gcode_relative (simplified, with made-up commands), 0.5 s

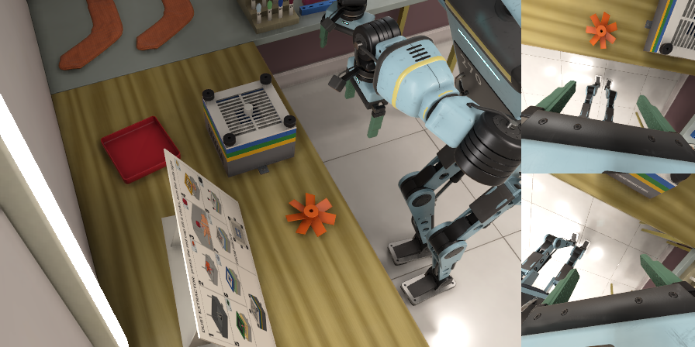R 349 -251 222, 0 0 -100, 64 -77 0, 110. L 432 12 292, 0 0 -100, 0 -100 0, 110. Base. Camera 914 754 1240, -19 -56 -81, -95 32 0

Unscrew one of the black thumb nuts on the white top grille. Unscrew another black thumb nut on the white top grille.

M100 (base) 28.6 -66.8 4.3
